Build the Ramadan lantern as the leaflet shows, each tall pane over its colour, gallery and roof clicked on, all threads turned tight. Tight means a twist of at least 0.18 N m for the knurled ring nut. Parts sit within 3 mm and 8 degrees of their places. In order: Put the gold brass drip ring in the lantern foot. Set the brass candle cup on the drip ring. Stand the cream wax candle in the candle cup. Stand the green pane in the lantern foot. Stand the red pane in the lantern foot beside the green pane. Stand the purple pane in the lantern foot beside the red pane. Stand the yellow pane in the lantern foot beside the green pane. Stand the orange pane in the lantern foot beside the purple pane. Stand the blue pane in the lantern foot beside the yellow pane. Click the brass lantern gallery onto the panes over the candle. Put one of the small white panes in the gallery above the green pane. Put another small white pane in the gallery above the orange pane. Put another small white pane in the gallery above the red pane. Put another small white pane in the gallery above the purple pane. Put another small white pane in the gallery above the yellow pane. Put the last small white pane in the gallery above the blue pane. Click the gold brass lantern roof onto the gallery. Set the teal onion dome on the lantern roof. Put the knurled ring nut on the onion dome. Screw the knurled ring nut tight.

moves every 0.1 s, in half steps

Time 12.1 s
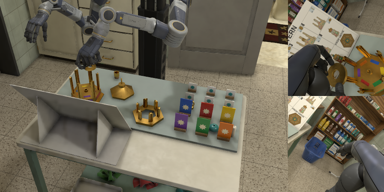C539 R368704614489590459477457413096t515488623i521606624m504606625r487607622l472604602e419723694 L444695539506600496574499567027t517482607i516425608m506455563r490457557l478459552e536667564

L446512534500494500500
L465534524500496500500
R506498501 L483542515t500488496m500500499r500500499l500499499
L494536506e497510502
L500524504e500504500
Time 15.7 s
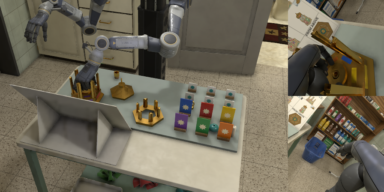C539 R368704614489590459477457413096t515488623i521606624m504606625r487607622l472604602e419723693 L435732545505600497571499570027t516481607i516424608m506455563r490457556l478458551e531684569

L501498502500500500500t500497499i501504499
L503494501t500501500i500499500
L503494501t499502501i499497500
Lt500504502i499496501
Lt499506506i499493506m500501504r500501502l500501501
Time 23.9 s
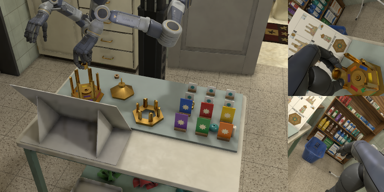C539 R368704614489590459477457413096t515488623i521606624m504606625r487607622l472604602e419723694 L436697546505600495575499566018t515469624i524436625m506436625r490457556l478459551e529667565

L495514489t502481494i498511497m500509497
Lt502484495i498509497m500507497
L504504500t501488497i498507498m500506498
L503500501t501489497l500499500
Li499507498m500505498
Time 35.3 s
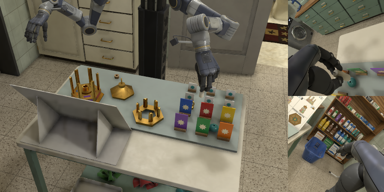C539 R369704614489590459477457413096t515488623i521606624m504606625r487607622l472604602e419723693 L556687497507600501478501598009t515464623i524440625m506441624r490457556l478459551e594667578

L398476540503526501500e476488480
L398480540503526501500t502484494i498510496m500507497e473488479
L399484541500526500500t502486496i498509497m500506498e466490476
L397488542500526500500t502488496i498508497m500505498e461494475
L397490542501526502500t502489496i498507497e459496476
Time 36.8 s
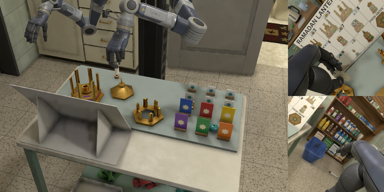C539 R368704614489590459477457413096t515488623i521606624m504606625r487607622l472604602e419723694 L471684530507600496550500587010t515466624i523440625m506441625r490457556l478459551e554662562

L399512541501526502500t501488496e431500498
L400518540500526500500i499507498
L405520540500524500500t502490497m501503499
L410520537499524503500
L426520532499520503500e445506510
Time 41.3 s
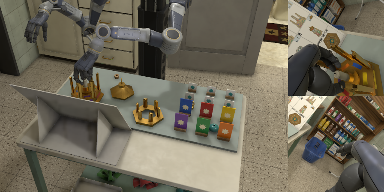C539 R368704614489590459477457413096t515488623i521606624m504606625r487607622l472604602e419723693 L435715545502600495575501566029t515475624i523431625m506431625r490459564l478460557e532677566

L504454502r500501502l500500502
L504448502e499472494
L511450498500498500500t500495500i500504500m500505500l501501502e500470493
L534458486501496502500t500494500i500505500e525482491
L560468475501494502500i500505500m500505500e546492491
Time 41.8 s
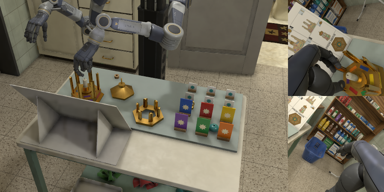C539 R368704614489590459477457413096t515488623i521606624m504606625r487607622l472604602e419723694 L438703543502600495574502567023t515472625i523434625m506435626r490460566l479461559e534671565

L583478463500490500500t500495499m500502499e563500492
L594484458500488500500t501487496i499506498m500506497r500500498l500499498e572504495
L599490458501488502500t499500500i500501500m501500500r500500501l500499500e575510500
L599494458503488501500t500504501m500499501r500500501l500500501e576510505
L599498458502488499500e574508509
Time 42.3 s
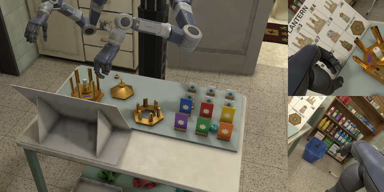C539 R368704614489590459477457413096t515488623i521606624m504606625r487607622l472604602e419723694 L462699532501600496567502574014t515467624i523438625m506438625r490460566l479460559e554673564

L600498457500488500500e569512514
L600500457501488502500t500501500e567514517
L600502457503488501500e564510519
L598502456502488499500e560508522
L598502456500488500500e554508523
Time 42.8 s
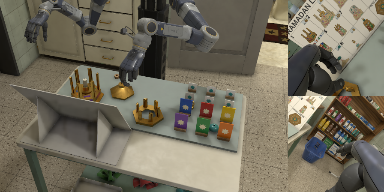C539 R368704614489590459477457413096t515488623i521606624m504606625r487607622l472604602e419723694 L489700519501600497558501582017t515470624i523437625m506437625r490460566l479461560e573676568

L599504458500488500500e552506524
L599506458500488500500
L599506458500488500500
L598508456501488502500
L596508457501488502500e533504522
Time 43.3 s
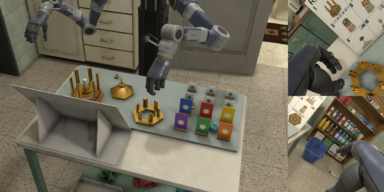C539 R368704614489590459477457413096t515488623i521606624m504606625r487607622l472604602e419723694 L515702506501600498548501588017t515470624i523437625m506437625r490460566l479461560e586679575

L597508459500488500500e531498521
L599510458500488500500e525498518
L599512458500488500500e517502513
L597512459500488500500e513502510
L594512458500488500500e511496507
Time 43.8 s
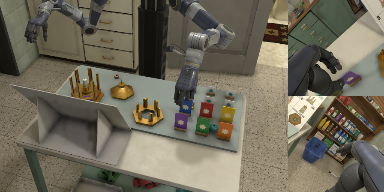C539 R369704614489590459477457413096t515488623i521606624m504606625r487607622l472604602e419723694 L542705494500600499538501593017t515470624i523437625m506437625r490460566l479461560e593679580

L589514462500488500500e508494505
L582516466500490500500e504496502
L566518474500492500500
L547518481498494501500
L524518490
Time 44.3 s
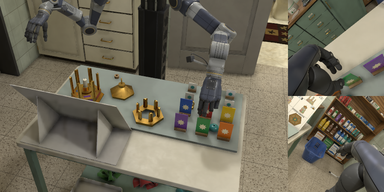C539 R369704614489590459477457413096t515488623i521606624m504606625r487607622l472604602e419723693 L561710485500600500530500595017t515470624i523437625m506437625r490460566l479461560e594678581

L510516496500498500500
hold
hold
L499498503499500498500
hold
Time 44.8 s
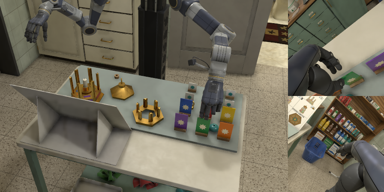C539 R369704614489590459477457413096t515488623i521606624m504606625r487607622l472604602e419723693 L563712484500600500529500596017t515470624i523437625m506437625r490460566l479461560e593679581

L500502504
L500512504
L499524503
L499532503
L499536503t500496500i500504500m500504500
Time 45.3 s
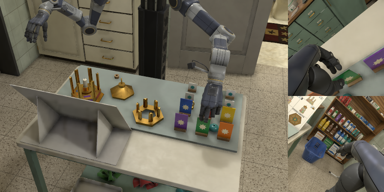C539 R369704614489590459477457413096t515488623i521606624m504606625r487607622l472604602e419723693 L563717484500600500529500596017t515470624i523437625m506437625r490460566l479461560e593682582

L499528503t500495500i500505500m500505500
L499516503t500495500i500505500m500505500
L501506502t500496500i500505500m500505500
L501504502t500496500i500505500m500505500
Lt500496500i500505500m500505500
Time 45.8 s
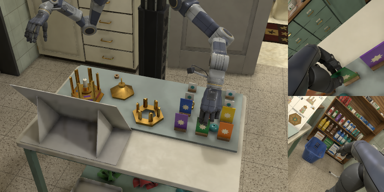C539 R369704614489590459477457413096t515488623i521606624m504606625r487607622l472604602e419723693 L563722484500600500529500596003t515463624i523445626m506445625r490460566l479461560e592685583

Lt500496500i500505500m500505500
Lt500492497i499504498m500504498r500500499l500500499
Lt503472486i497513493m499512492r500500497l500500498
Lt507457472i495521488m498520486l501500497
L499492503t508454468i494524486m498523484r500500497
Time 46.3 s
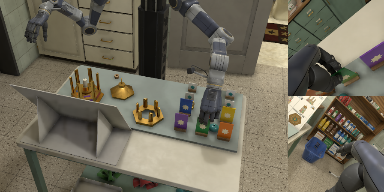C539 R369704614489590459477457413096t515488623i521606624m504606625r487607622l472604602e419723693 L563722484500600500529500596000t515459623i524448625m506448625r490460564l479461558e592685583

L499484503r500500497l501499497
L501472502t508456469r500500497e507480496
L500458504r500500497l500500498
L497434507r500500497l500500498
L488416507500502500500
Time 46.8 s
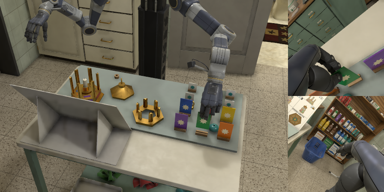C539 R369704614489590459477457413096t515488623i521606624m504606625r487607622l472604602e419723694 L562713485500600500529500596000t515459623i523448625m506448625r490460560l479460554e594680582

L476406515500504500500i494525486r500499497l500499498
L463404523500504500500
L449410531499506503500e501460490
L438420536499508503500t507457470r499499499l500499499e499462491
L430432543499508503500e495468489
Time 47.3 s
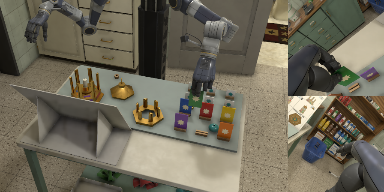C539 R369704614489590459477457413096t515488623i521606624m504606625r487607622l472604602e419723694 L551689491499600499534501594000t516459623i523447625m506448625r490459557l478459552e594669579

L421442547499510503500
L417452549499510503500r500499499
L414462551500510504500
L410470553502512503500e482486485
L410476553502512503500
